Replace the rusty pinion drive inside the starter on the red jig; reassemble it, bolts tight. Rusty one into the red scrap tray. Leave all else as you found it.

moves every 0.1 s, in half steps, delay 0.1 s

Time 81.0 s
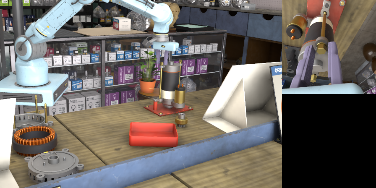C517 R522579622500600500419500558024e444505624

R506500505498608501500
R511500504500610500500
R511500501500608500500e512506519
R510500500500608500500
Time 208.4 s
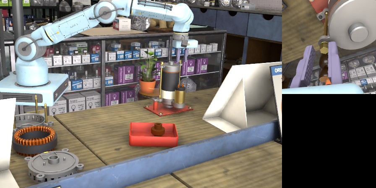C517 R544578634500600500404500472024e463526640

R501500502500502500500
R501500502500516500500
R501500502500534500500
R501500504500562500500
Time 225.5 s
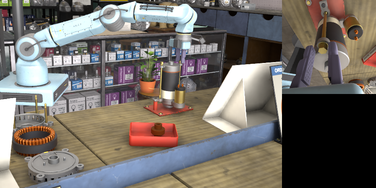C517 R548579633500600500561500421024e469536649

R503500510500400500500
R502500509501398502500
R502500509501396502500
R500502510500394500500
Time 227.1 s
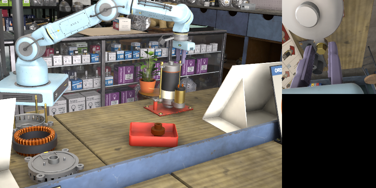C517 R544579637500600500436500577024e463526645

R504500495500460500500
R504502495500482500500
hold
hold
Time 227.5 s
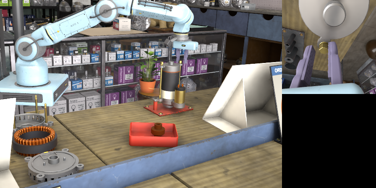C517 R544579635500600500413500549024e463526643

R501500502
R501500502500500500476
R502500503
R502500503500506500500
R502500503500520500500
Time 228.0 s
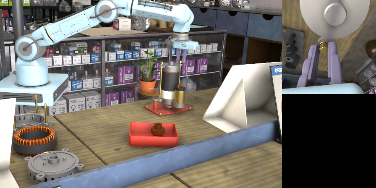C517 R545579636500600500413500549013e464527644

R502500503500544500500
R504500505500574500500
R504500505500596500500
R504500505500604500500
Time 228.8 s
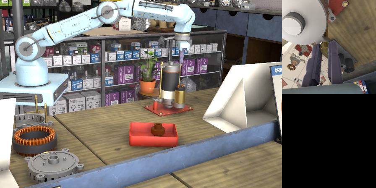C517 R546579636500600500505500600012e465529647

R503500500500608500500
R503500500500610500500
R502500499500610500500
R502500499500606500500
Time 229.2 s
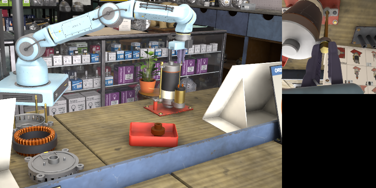C517 R547579635500600500576500565012e467533649

R500500500500608500500
R499500498500608500500
R499500498502608499500
R499500498502610499500
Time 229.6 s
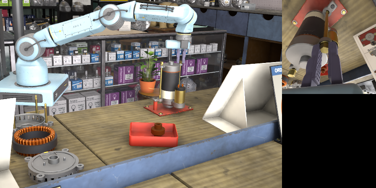C517 R547579634500600499600500491012e468535649

R497500500500610500500
R497500500499608498500
R497500500499610498500
R496500501500608497500
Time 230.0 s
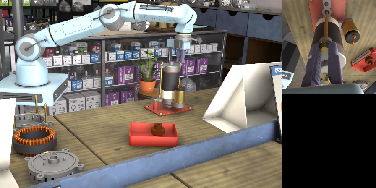C517 R547579633500600500562500422012e468534651

R497500502500606497500
R497500502499588498500
R500500503500564500500e501508514
R501500502500538500500
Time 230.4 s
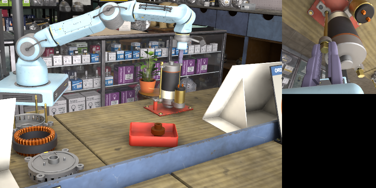C517 R546580633500600500499500400012e467533654

hold
R503498500499504498500
hold
hold
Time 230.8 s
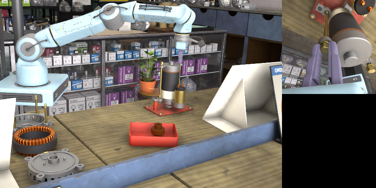C517 R545580633500600500476500403012e468534656

R503498500500500500512
hold
R501500502
hold
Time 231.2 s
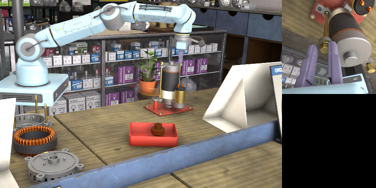C517 R546579633499600500476500403024e468535655

R500492500
R499478498
R498458497500496500500
R498440497500488500500
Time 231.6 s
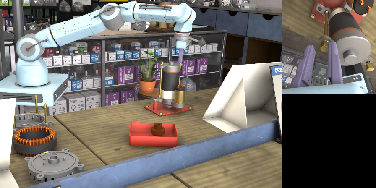C517 R546578633500600500476500403024e468534655

R496446495500466500500
R492470493500440500500
R488488494500418500500
R487496493501410502500
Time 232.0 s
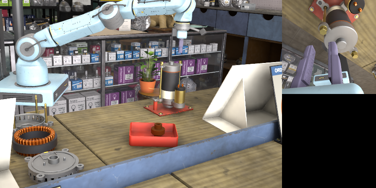C517 R544567632500600500502500400024e467532650

R485498491501404502500
R487500490500404500500
R487500493500404500500
R487500493500404500500
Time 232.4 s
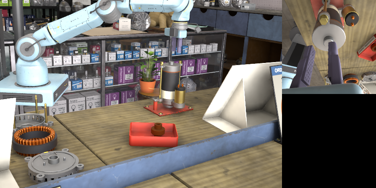C517 R542567630500600500566500425024e464525651

R487500493501404502500
R487498493500404503500
R485498491498404501500
R485500491500404500500
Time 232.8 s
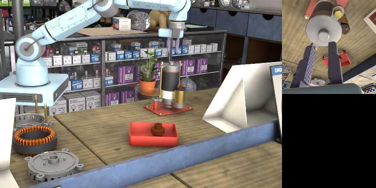C517 R539567629500600500598500478024e460520650

R485498491500404500500
R488500491501402502500
R487500493501404502500
R487500493500406500500
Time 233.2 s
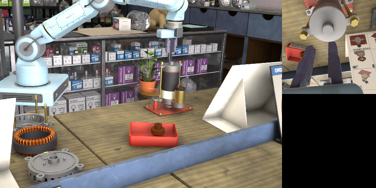C517 R536566627500600500582500557024e457515647

R485498494500404500500
R487500493500404500500
R485498491500404500500
R485498491500406500500
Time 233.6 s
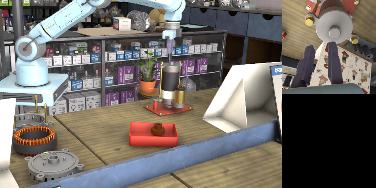C517 R533566625500600500523500597024e454511643

R487498493500404500500
R488500491500404500500
R487500493500404500500
R485500491500406500500
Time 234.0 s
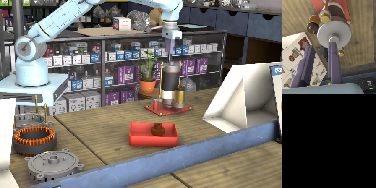C517 R530566623500600500453500588024e450508638

R487498493500406500500
R487498493501404502500
R485500491501404502500
R485500491500404500500
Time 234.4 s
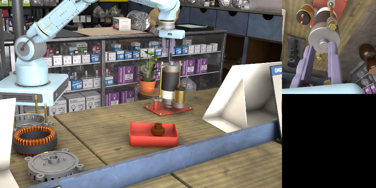C517 R527566622500600500410500543024e447505633

R487500493500406500500
R487498493500404500500
R488502491501406502500
R488506491503416500500
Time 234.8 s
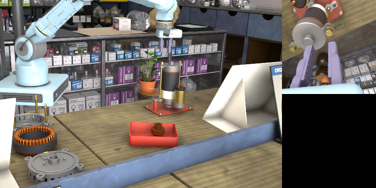C517 R524566620500600499407500464024e444504629

R491520495502434499500
R495532496500462500500
R497530500500484500500
R500516500
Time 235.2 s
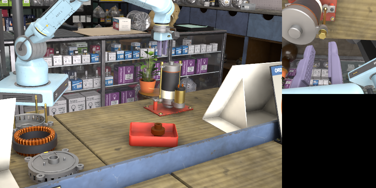C517 R522570618500600500434500425024e442504625

R499502498500500500500
hold
hold
R502516503
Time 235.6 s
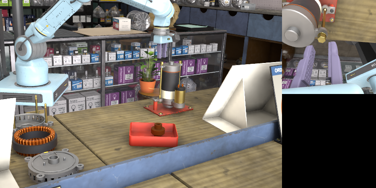C517 R522572618500600500436500423024e442504624

R504532505
R506534505
R506524505
R504512505
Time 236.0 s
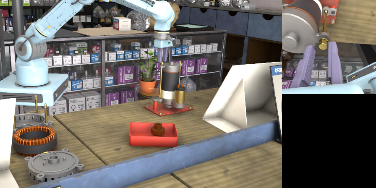C517 R523577619500600500436500423024e444506624

hold
hold
hold
R500500503500500500476
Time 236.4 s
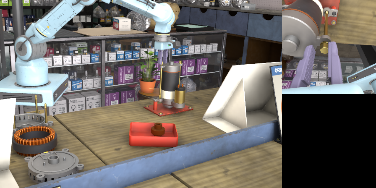C517 R523578619500600500436500423024e445507624

R501500502
hold
hold
hold
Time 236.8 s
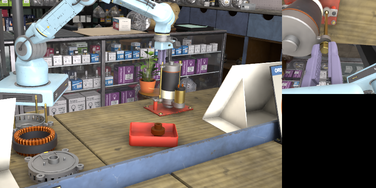C517 R523578619500600500436500423012e445507624

hold
R501500502500502500500
R501500502500516500500
R500500503500536500500
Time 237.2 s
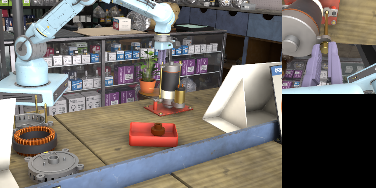C517 R523578619500600500434500425012e445507624

R500500503500566500500
R499500506500594500500
R499500506499606498500
R501500504499604498500
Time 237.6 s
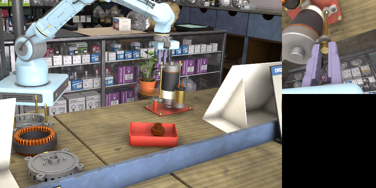C517 R523578620500600500404500470012e445506627

R502500506500608500500
R502500506500608500500
R504500505499608498500
R504500505498610501500
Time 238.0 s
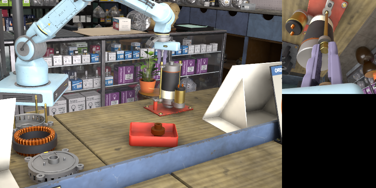C517 R523578621500600500413500549012e446504633

R505500504498610501500
R506500501500612500500
R506500501500612500500
R506500501498610501500
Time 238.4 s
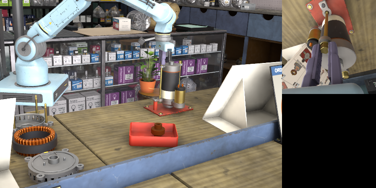C517 R524579622500600501477499597012e448505639

R504500499498612501500
R506500498497612500500
R505500496499614498500
R505500496500612500500
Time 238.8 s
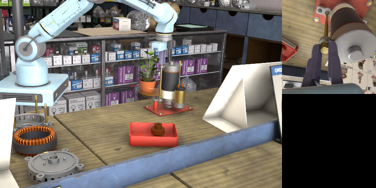C517 R525579622500600500558500582012e450506645

R502500496500614500500
R502500496500616500500
R501498494500618500500
R499498496500618500500
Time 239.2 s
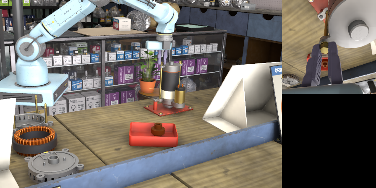C517 R526579620500600500600500508012e453509651

R499498496499614498500
R498498497499614498500
R498498497500616500500e513520536
R496496498500618500500
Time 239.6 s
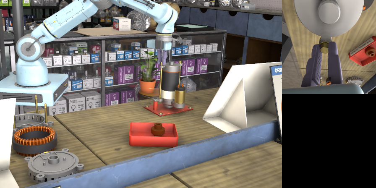C517 R525579619500600500570500429012e455512657

R497496500499616498500
R497494500499612498500
R497492500499600498500
R498490501499572498500
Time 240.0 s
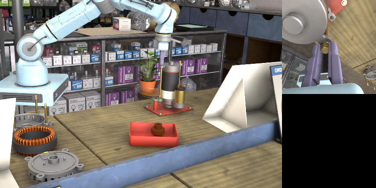C517 R524579619499600500502500400012e458517664

R500490500499544498500
R501490502499520498500
hold
R503490500
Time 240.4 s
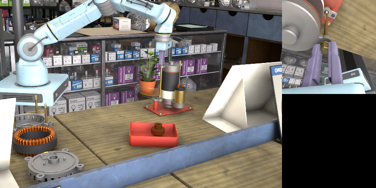C517 R524579619499600500464500407012e459519667

hold
R502490499500500497512
R502490496
R501490494500494500500
R499500493500480500500
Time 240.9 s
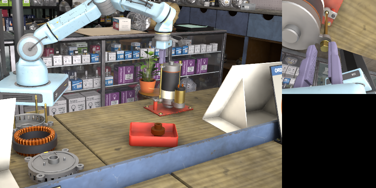C517 R524578619500600500464500407024e459519667

R502502493500460500500
R505502496500430500500
R507502499501408502500
R508500501501394502500
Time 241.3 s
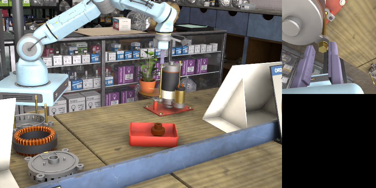C517 R525578618500600500503500400024e458517664

R510500503500390500500
R509500505500388500500
R508502507501390502500
R506502508501390502500
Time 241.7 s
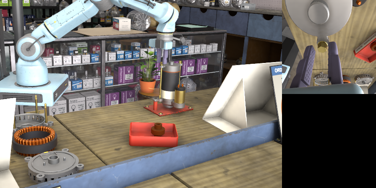C517 R526578619500600500576500435024e456513657

R505500509500390500500
R501500512500390500500
R499500511500388500500
R497502510501390502500
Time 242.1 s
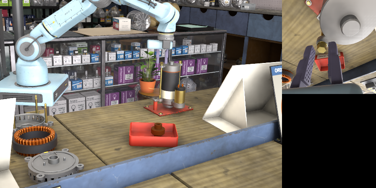C517 R527578621500600500599500513024e454510651

R496500508501392502500
R493500508500388500500
R491500507500388500500
R491502507500388500500
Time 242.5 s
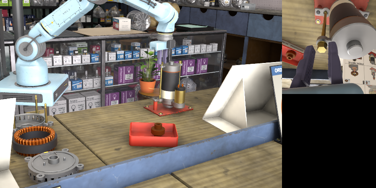C517 R526578623500600500558500582024e451507646

R490502503500388500500
R488500501500388500500
R489500499500390500500
R490500497501390502500
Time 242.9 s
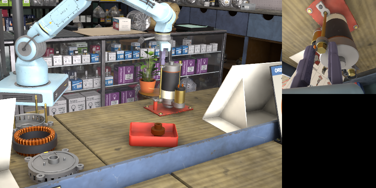C517 R524578623500600500477500597024e448504641

R491500495501390502500
R494502492500390500500
R494502492500392500500
R495502491500394500500
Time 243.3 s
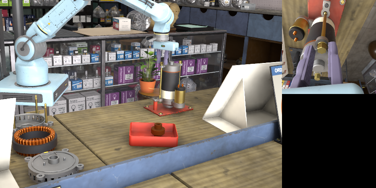C517 R522579622500600500413500549024e446503634

R498500491502404499500
R505500494502432499500
R508500497500458500500
R506500501500480500500
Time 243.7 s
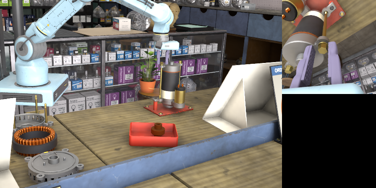C517 R522579620500600500401500489024e444504628

hold
hold
R500500500500502500476
hold
R502500499
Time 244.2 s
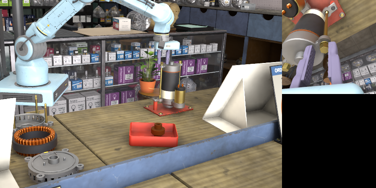C517 R523579620500600500401500484024e445505628

hold
hold
hold
hold
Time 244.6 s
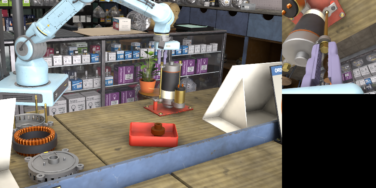C517 R523579620500600500401500484012e445505628

R502500499500512500500
R500500500500528500500
R501500502500554500500
R501500502500582500500
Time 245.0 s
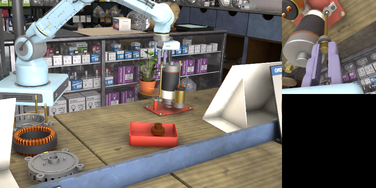C517 R523579621500600500400500494012e445505629

R502500503500602500500
R502500503498608501500
R502500503498610501500
R504500502498612501500
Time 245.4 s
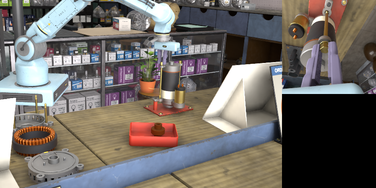C517 R523579621500600500419500559012e446504634

R503500500498610501500
R504500499498610501500e513506536
R504500499498610501500
R503500498498610501500
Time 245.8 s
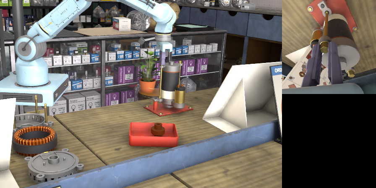C517 R524579622500600500480500598012e449505640

R503500498500610500500
R503500498498612501500
R502500496498612501500
R502500496499612498500
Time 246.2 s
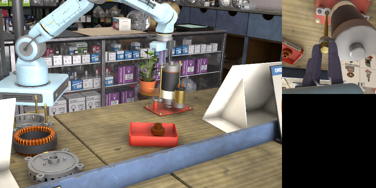C517 R525579621500600500559500581012e451507646

R501500494499612498500
R499500496500608500500
R499500496500610500500
R499500496500612500500
